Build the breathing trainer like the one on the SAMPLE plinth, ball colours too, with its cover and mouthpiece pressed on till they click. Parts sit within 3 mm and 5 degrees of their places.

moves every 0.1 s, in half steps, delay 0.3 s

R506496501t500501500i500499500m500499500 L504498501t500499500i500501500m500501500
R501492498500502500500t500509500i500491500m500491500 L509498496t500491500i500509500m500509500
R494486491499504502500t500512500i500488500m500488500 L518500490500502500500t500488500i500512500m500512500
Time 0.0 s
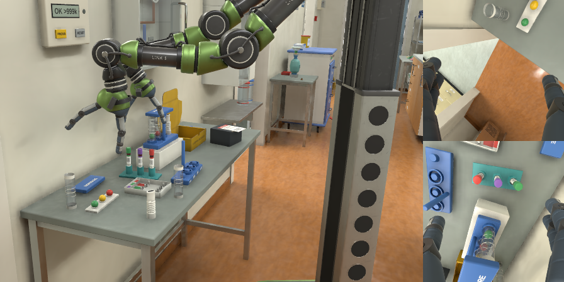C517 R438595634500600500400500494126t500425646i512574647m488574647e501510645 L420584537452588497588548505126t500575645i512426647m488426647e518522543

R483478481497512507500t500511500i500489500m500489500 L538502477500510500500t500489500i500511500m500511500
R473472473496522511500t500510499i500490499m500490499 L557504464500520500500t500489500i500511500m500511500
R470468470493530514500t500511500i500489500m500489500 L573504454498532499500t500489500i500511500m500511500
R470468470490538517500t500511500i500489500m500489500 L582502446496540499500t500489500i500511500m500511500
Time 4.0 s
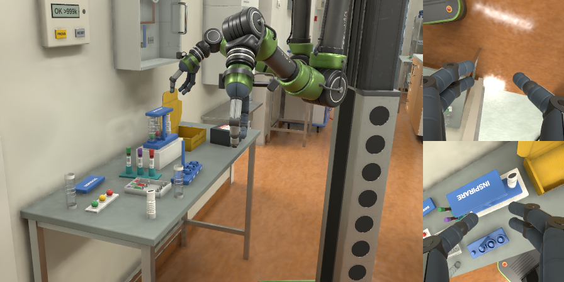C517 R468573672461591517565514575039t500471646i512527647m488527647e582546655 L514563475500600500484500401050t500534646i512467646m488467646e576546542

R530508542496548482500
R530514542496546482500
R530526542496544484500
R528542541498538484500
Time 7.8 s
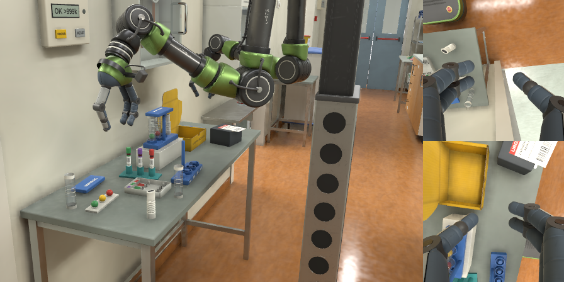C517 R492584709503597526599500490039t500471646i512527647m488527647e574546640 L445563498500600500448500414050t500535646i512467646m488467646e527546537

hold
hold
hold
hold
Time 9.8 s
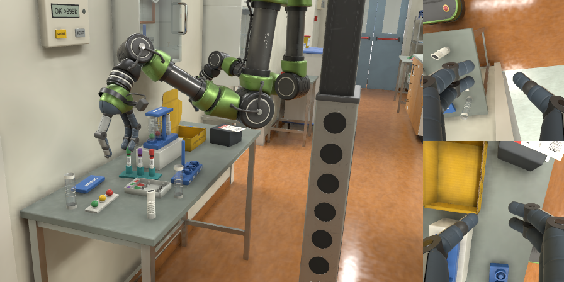C517 R492601709503597526599500490039t500471646i512527647m488527647e574561640 L444581499500600500448500414050t500535646i512467646m488467646e528561538

R503548500e498556501 L502548499e496556498
R503536500e497550502 L503536500e493550497
hold
hold
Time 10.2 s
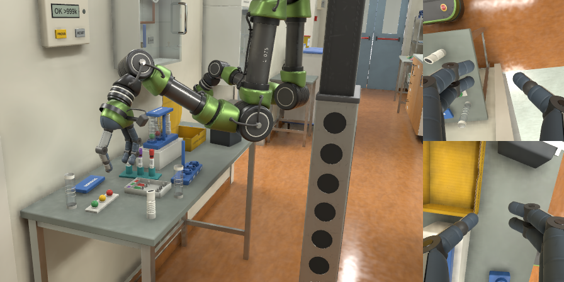C517 R492610709503597526599500490039t500471646i512527647m488527647e574570640 L444590499500600500448500414050t500535646i512467646m488467646e528570538

hold
hold
R489508508
R474516516500502500500
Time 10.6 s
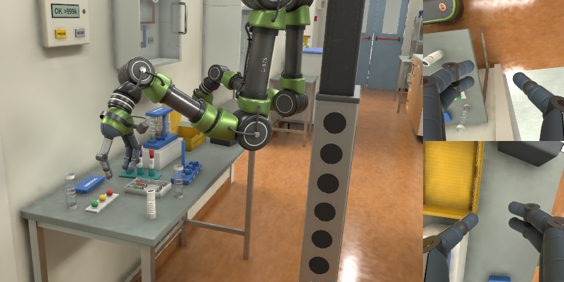C517 R492614709503597526599500490039t500471646i512527647m488527647e574576640 L444593499500600500448500414050t500535646i512467646m488467646e527576537

R463534524
R460550526
R465564523
R476572517
R490576510 L502498499
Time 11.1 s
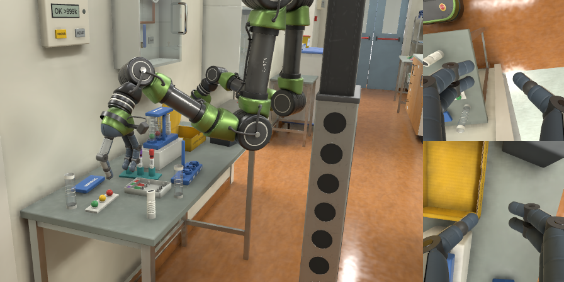C517 R489616711503597526599500489039t500471646i512527647m488527647e571577642 L445593499500600500448500414050t500535646i512467646m488467646e527576537

R501574504
R511562502
R517550500
R523534501
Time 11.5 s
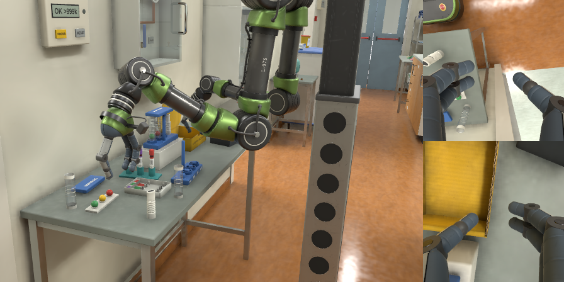C517 R483627714503597526599500489039t500471646i512527647m488527647e567577645 L444593499500600500448500414050t500535646i512467646m488467646e527576537

R528520505
R531508510
R536502516
R538500519
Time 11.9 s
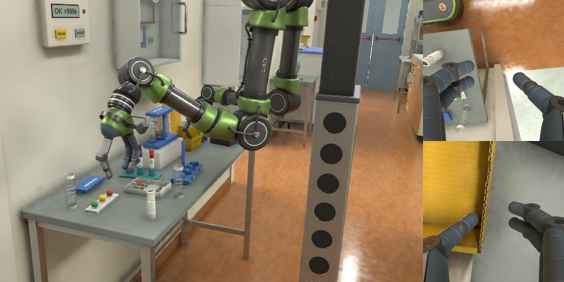C517 R485636715503597526599500489039t500471646i512527647m488527647e568577644 L444593499500600500448500414050t500535646i512467646m488467646e527576537

R538500522
R538500522
R538500522
R534500517
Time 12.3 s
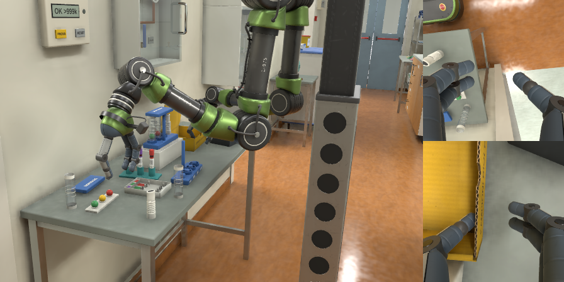C517 R491637717503597526599500489039t500471646i512527647m488527647e570577643 L444593499500600500448500414050t500534646i512467646m488467646e527576537

R528498515
R519498509
hold
hold
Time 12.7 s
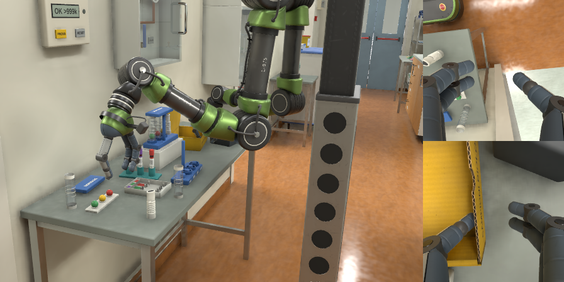C517 R496638720503597526599500489039t500471646i512527647m488527647e571576641 L444593499500600500448500414050t500535646i512467646m488467646e527576537

hold
R489488498t500496500i500504500m500504500
R478472493i500505500m500505500
R471446491i500504500m500504500
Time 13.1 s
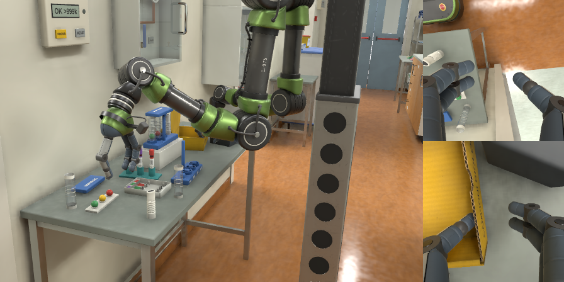C517 R498637722503597526599500489039t500471646i512527647m488527647e571576641 L444593499500600500448500414050t500535646i512467646m488467646e527576537

R474422484
R477402482
R475394476503498500500
R463396465507498500500
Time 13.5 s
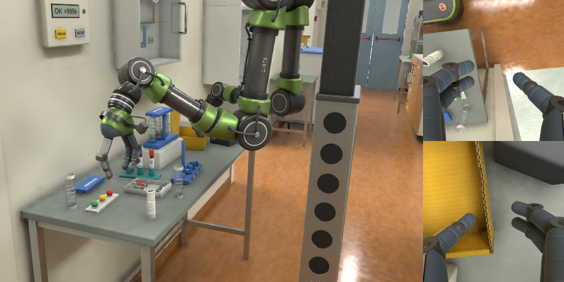C517 R495632721503597526599500489047t500467646i512531647m488531647e571577642 L444593499500600500448500414050t500535646i512467646m488467646e527576537

R448404451513494501500
R437412439516494501500
R429418435518492502500
R425420436521490502500
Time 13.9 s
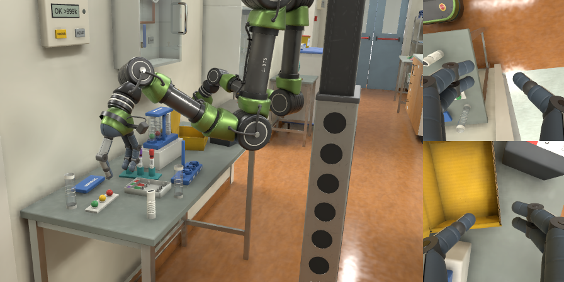C517 R490616716503596528599500490047t500467646i512532647m488532647e570577643 L444593499500600500448500414050t500535646i512467646m488467646e527576537

R420420442522490504500
R411426450523488505500
R403434461525488507500
R402450469528486512500
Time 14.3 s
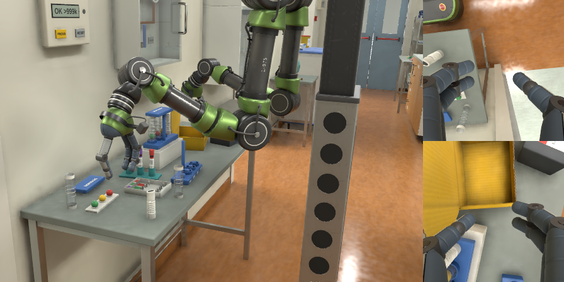C517 R478602707501592539600502495047t500467646i512532647m488532647e568577644 L444593499500600500448500414050t500535646i512467646m488467646e527576537

R408464477532484517500
R416478486534484520500
R424490493533482523500
R419504506529484521500
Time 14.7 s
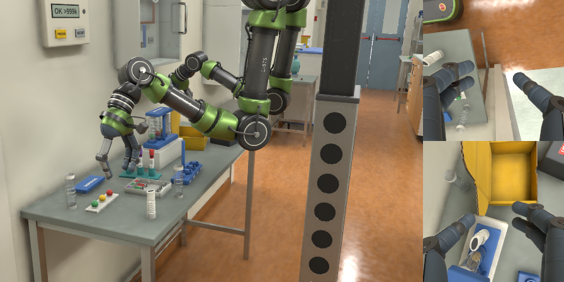C517 R462592701494585552600506502047t500467646i512532647m488532647e561576647 L444593499500600500448500414050t500534646i512467646m488467646e527576537

R408516519526484519500
R402530535
R404544548508494501500
R423560564499500491500
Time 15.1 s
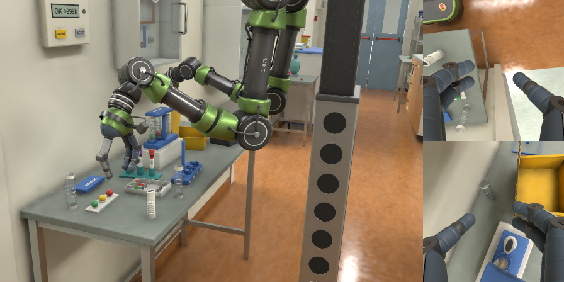C517 R448591700479573565598516513047t500467646i512532647m488532647e559576646 L444593498500600500448500414050t500535646i512467646m488467646e527576537

R444572577493502483500
R473578586487506478500
R493576591484508474500
R509564589482512478500
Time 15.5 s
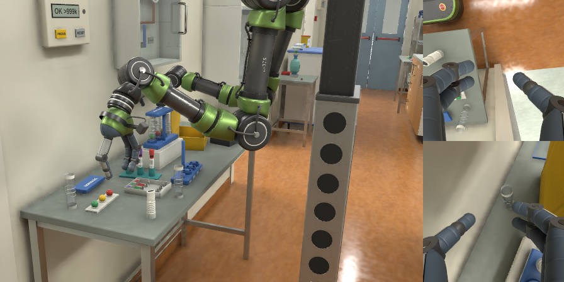C517 R433598708478570567597515516047t500467646i512532647m488532647e547574650 L444593499500600500448500414050t500535646i512467646m488467646e527576537

R517548583483512483500
R519530568485512489500
R515516548
R511506529493506497500
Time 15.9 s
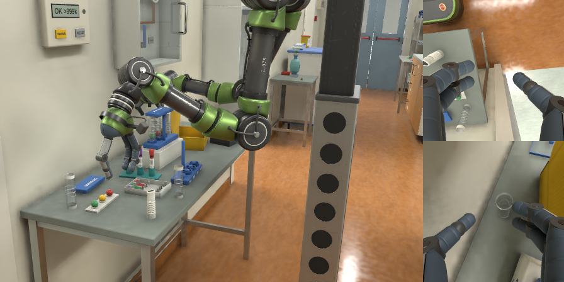C517 R432611723491578562599503511047t500467646i512532647m488532647e536570657 L444593499500600500448500414050t500535646i512467646m488467646e527576537

hold
R505498504
R503498500500500500500
hold
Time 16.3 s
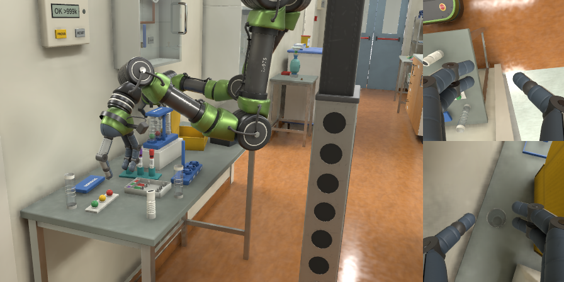C517 R434614730497582557600500506047t500467646i512532647m488532647e532567662 L444593499500600500448500414050t500535646i512467646m488467646e527576537

hold
R502516499t500505500i500495500m500495500
R502532499
R503546498t500505500i500495500m500495500
R502548499t500505500i500495500m500495500
R502538499t500505500i500495500m500495500
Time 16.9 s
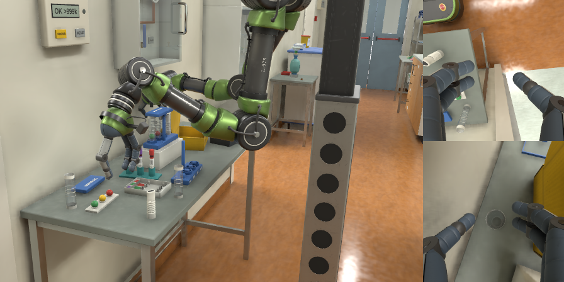C517 R434614731497582557600500506046t500468646i512531647m488531647e531567662 L444593499500600500448500414050t500535646i512467646m488467646e527576537

R502526499t500505500i500495500m500495500
Rt500505500i500495500m500495500
R502506499t500505500i500495500m500495500
Rt500505500i500495500m500495500
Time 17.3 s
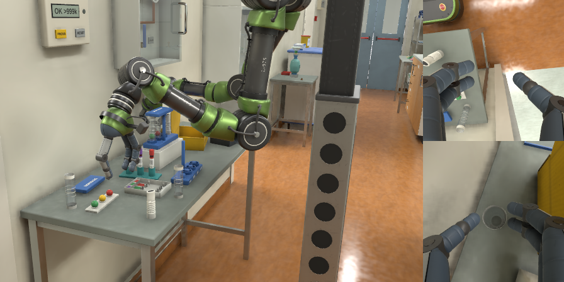C517 R434622730497582557600500506033t500474646i512525647m488525647e531567662 L444593499500600500448500414050t500535646i512467646m488467646e527576537

Rt500502499i500499499m500499499
R503500500t500505498i500497499m500497499
Rt500508497i500494498m500494498
R503494500500498500500t500509497i500493498m500493498
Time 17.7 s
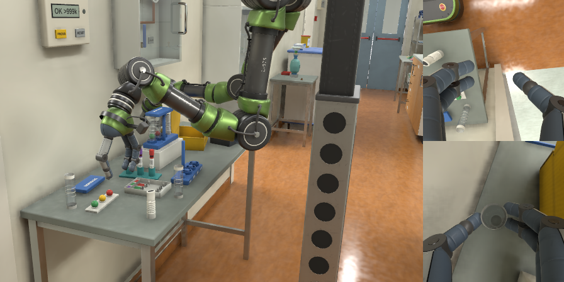C517 R434623730497582557600500506025t500478646i512521647m488521647e531567662 L444593499500600500448500414050t500535646i512467646m488467646e527576537

R503486498
R499468488501494504500i500493498m500493498
R494448475501488509500
R492434457503482515500
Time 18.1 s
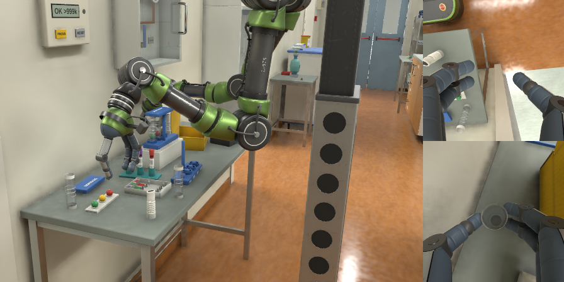C517 R434623730497582557600500506024t500480645i512521647m488521647e531567662 L444593499500600500448500414050t500535646i512467646m488467646e527576537

R492426440507474520500
R492424427507470524500
R494426419510468527500
R500424414512470528500
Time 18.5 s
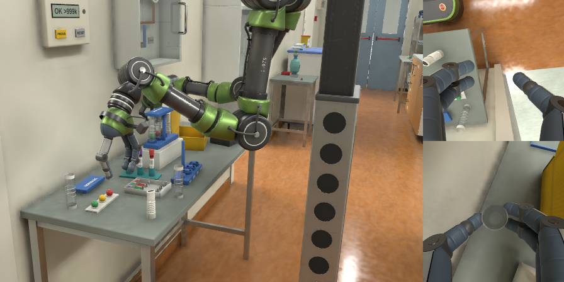C517 R433616726488581558599505513024t500480645i512521647m488521647e534568660 L444593499500600500448500414050t500535646i512467646m488467646e527576537

R515420414517476527500
R533416418523486525500
R555416429528500519500
R572416442528508512500
